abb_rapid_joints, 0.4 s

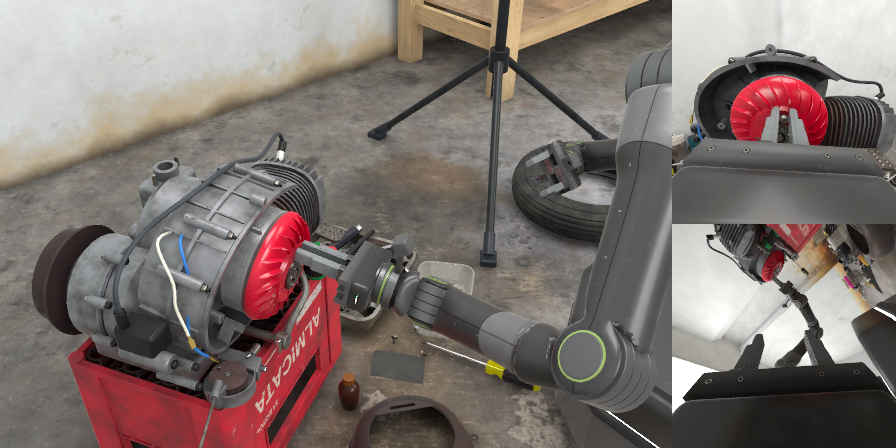R joints 26 3 37 102 -105 -165, 456 -37 315, -21 95 23, -67 3 -74, 58. L joints -25 44 102 -86 -42 125, 414 577 445, 85 49 19, 51 -86 -8, 13. Torso joints 229. Camera -333 1043 1117, 67 -47 -58, -60 -80 -4
T_ROB_R: MoveAbsJ [25.5,3.2,37.2,102.1,-105.1,-165.3], vmax, fine, tool0;
T_ROB_R: g_MoveTo 58.3;
T_ROB_L: MoveAbsJ [-25.3,43.9,102.2,-85.9,-41.7,124.9], vmax, fine, tool0;
T_ROB_L: g_MoveTo 12.8;
Set_torso [228.9];

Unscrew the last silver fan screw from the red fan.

T_ROB_L: MoveAbsJ [-25.7,44.3,101.8,-86.3,-42.0,152.3], vmax, fine, tool0;
T_ROB_L: g_MoveTo 27.8;
